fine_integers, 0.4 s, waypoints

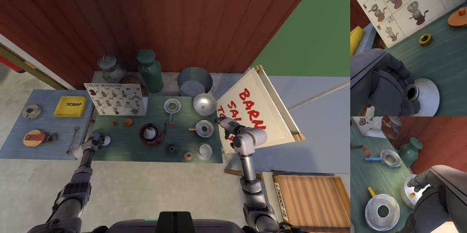R 401 -280 285, 0 0 -100, 87 50 0, 96, tips 15 -12 123, 26 105 124, 5 106 125, -16 106 122, -40 102 103. L 382 583 39, 0 0 -100, -97 -24 0, 29, tips 15 -25 124, 22 -68 125, 5 -69 124, -11 -41 61, -27 -39 55. Base. Head 0 69. Camera 216 0 987, 36 0 -93, 0 -100 0
40067,-27981,28467,-15699,-27209,14,9600,1501,-1209,12305,2593,10549,12441,500,10638,12530,-1611,10624,12172,-3973,10205,10317,38241,58302,3873,-24724,19370,33,2868,1477,-2478,12399,2237,-6806,12473,500,-6888,12445,-1147,-4083,6120,-2733,-3858,5507,0,0,0,5,12000

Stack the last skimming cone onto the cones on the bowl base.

40028,-27972,28465,-15698,-27207,17,9600,1499,-1201,12307,2591,10539,12445,500,10631,12533,-1610,10615,12175,-3972,10200,10320,38673,54155,9782,-23754,20464,-25,1273,1560,-3300,12196,2238,-6314,12386,500,-6482,12345,-1147,-4183,5918,-2734,-3861,5406,-1,-4,1,-22,11997
